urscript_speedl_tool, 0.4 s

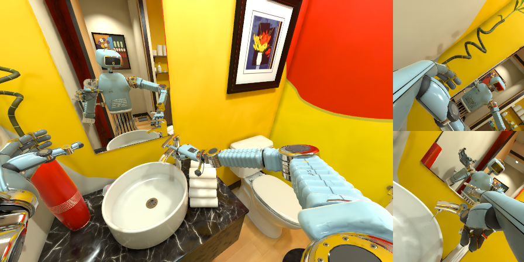R -99 479 571, -29 93 21, -75 -36 56, 0, tips 36 125 88, 29 204 87, 5 76 110, -11 73 106, -24 86 110. L -357 177 288, 33 -6 94, 95 4 -32, 108, tips 16 -23 126, 25 -155 127, 7 -155 127, -11 -156 122, -28 -156 103. Camera 705, 0 46 89, 100 0 0

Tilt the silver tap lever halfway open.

speedl(in_tool([-0.003, 0.008, -0.018, 0.00, 0.00, 0.00]), a=5) # right
rq_move(254) # right
set_thumb([0.000, 0.000, 0.000]) # right
set_index([0.002, -0.001, 0.002]) # right
set_middle([0.000, 0.000, 0.000]) # right
set_ring([0.000, 0.000, 0.000]) # right
set_little([0.000, -0.005, -0.009]) # right
speedl(in_tool([0.000, 0.000, 0.000, 0.00, 0.00, 0.00]), a=5) # left
rq_move(0) # left
set_thumb([0.000, 0.000, 0.000]) # left
set_index([0.000, 0.000, 0.000]) # left
set_middle([0.000, 0.000, 0.000]) # left
set_ring([0.000, 0.000, 0.000]) # left
set_little([0.000, 0.000, 0.000]) # left
